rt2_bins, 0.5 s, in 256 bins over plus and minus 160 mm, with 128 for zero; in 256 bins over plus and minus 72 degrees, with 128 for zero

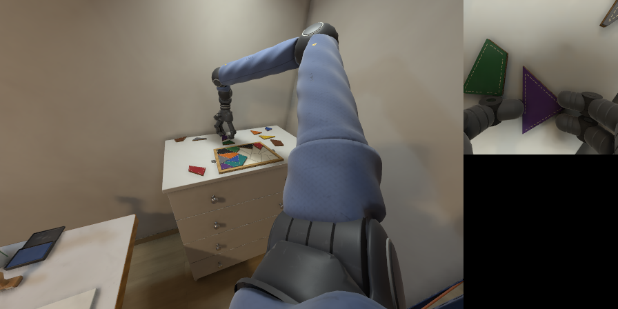R 706 -750 9, 2 0 -100, 99 -15 2, 38, tips 0 -32 159, 15 29 161, -15 29 160. Base. Head -51 32. Camera 111 -78 433, 53 -66 -53, -78 -63 0

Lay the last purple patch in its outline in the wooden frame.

0 127 128 135 128 128 128 216 128 132 127 128 126 127 128 126 127 128 128 128 128 128
